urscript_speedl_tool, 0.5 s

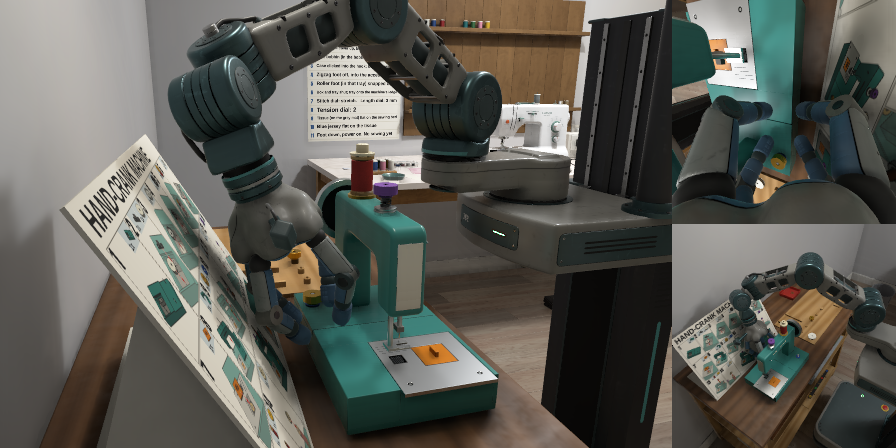R -25 254 555, 36 93 10, -82 27 50, 48, tips 0 -33 158, 34 0 157, 0 34 158, -34 0 158. Base. Camera 324, 0 26 97, 100 0 0

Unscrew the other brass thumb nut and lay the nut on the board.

speedl(in_tool([-0.009, -0.009, 0.035, 0.00, 0.00, 0.00]), a=5)
rq_move(179)
set_thumb([0.000, 0.000, 0.000])
set_index([0.000, 0.000, 0.000])
set_middle([0.000, 0.000, 0.000])
set_ring([0.000, 0.000, 0.000])
set_base([0.000, 0.000, 0.000])
